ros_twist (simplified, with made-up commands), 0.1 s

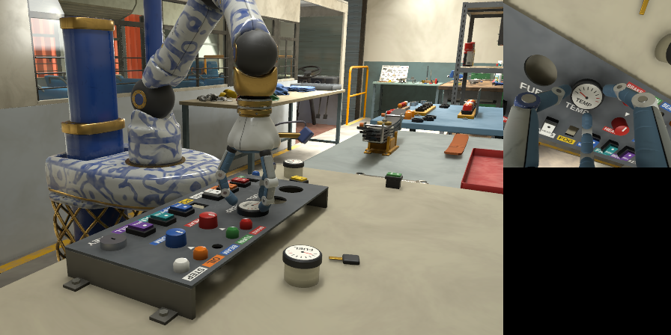R 485 -230 77, -1 1 -100, -3 -100 -1, 55, tips 0 -36 147, 31 18 147, -30 17 147. Base. Camera 846 -897 322, -47 85 -24, 88 48 1

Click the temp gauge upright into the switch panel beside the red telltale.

twist: {linear: {x: 0.000, y: 0.000, z: 0.000}, angular: {x: 0.00, y: 0.00, z: 0.00}}
gripper: {position: 0.032}
thumb: {thumb_x: 0.000, thumb_y: 0.028, thumb_z: 0.000}
index: {index_x: -0.019, index_y: -0.011, index_z: 0.000}
middle: {middle_x: 0.024, middle_y: -0.011, middle_z: 0.000}
cmd_vel: {linear: {x: 0.000, y: 0.000}, angular: {z: 0.00}}
